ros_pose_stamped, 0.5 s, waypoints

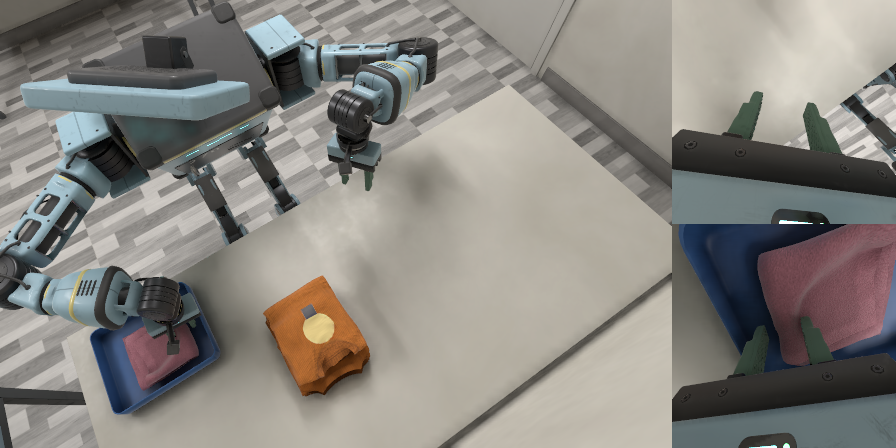R 475 -309 40, -1 -20 -98, 1 -98 20, 40. L 442 233 188, 17 -7 -98, -82 -56 -11, 50. Base. Camera 866 -23 999, -40 17 -90, 52 85 -7
right_pose: {position: {x: 0.4746, y: -0.3091, z: 0.0396}, orientation: {x: 0.995, y: 0.002, z: -0.007, w: 0.099}}
right_gripper: {position: 0.0403}
left_pose: {position: {x: 0.4418, y: 0.2329, z: 0.1879}, orientation: {x: -0.877, y: 0.471, z: -0.092, w: 0.012}}
left_gripper: {position: 0.0503}
base: {forward: 0.0000, left: 0.0000, turn_left: 0.000}

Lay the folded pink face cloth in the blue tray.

right_pose: {position: {x: 0.4651, y: -0.2871, z: 0.1580}, orientation: {x: 0.999, y: 0.003, z: -0.005, w: 0.049}}
left_pose: {position: {x: 0.4419, y: 0.2330, z: 0.1880}, orientation: {x: -0.877, y: 0.471, z: -0.092, w: 0.012}}
base: {forward: 0.0000, left: 0.0001, turn_left: 0.000}
